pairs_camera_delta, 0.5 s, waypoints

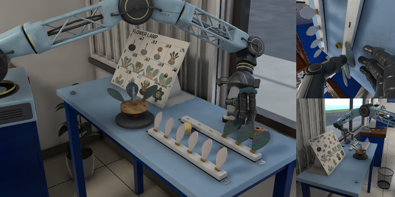R 301 71 1222, -28 92 -26, 59 38 71, 28, tips 0 -8 173, 30 50 178, 0 43 178, -30 50 178. Base. Camera 640, -3 -92 -40

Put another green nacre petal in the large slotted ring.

position x=-2 y=+3 z=-1 rotation rx=+0.1 ry=-0.1 rz=-0.1 grip=-20 thumb thumb_x=+0 thumb_y=+12 thumb_z=-7 index index_x=+0 index_y=+0 index_z=+0 middle middle_x=+0 middle_y=-10 middle_z=+0 ring ring_x=+0 ring_y=+0 ring_z=+0 | base forward=+0 left=+0 turn_left=+0.0
